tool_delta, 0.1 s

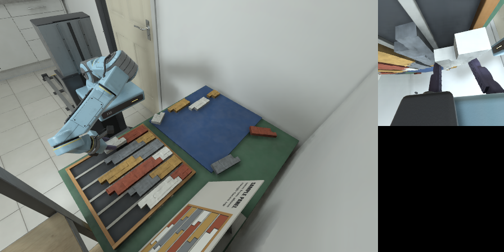R -291 636 432, 45 77 45, -71 1 70, 49. Camera 700, 5 74 67, 100 -7 0

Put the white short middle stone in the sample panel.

R501500501500500500490
